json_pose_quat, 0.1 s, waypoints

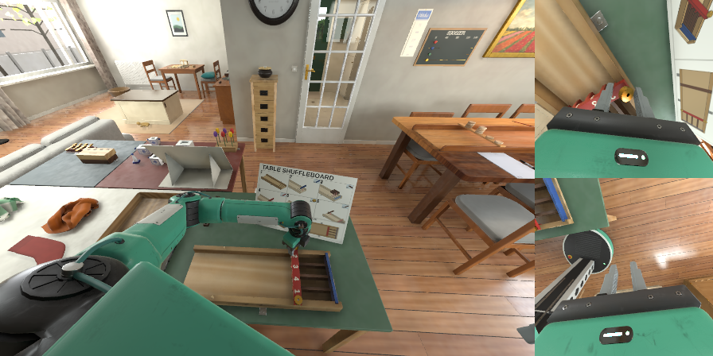R 384 -357 340, 0 1 -100, 40 -92 -1, 24. L 502 95 70, 0 -2 -100, 95 -32 0, 39. Base. Head 26 40. Camera 131 36 741, 69 33 -65, 43 -90 0
{"right": {"position": [0.384, -0.357, 0.340], "rotation": [0.003, -0.979, -0.202, -0.002], "gripper": 0.024}, "left": {"position": [0.502, 0.095, 0.070], "rotation": [0.006, 0.813, 0.582, -0.007], "gripper": 0.039}, "base": [0.000, 0.000, 0.000], "head": [0.449, 0.701]}

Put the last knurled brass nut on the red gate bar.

{"right": {"position": [0.385, -0.358, 0.339], "rotation": [0.000, -0.979, -0.203, 0.002]}, "left": {"position": [0.502, 0.094, 0.071], "rotation": [0.005, 0.799, 0.602, -0.006], "gripper": 0.000}, "head": [0.447, 0.701]}
